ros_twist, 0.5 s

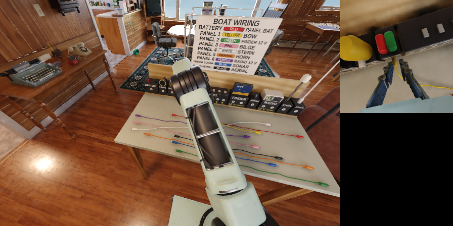R 741 251 87, 39 -1 -92, -2 -100 0, 22. Base. Camera -1 155 636, 68 17 -72, 24 -97 0

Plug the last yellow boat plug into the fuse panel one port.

twist: {linear: {x: -0.102, y: -0.221, z: 0.062}, angular: {x: 0.02, y: 0.00, z: -0.69}}
gripper: {position: 0.022}
cmd_vel: {linear: {x: 0.000, y: 0.000}, angular: {z: 0.000}}
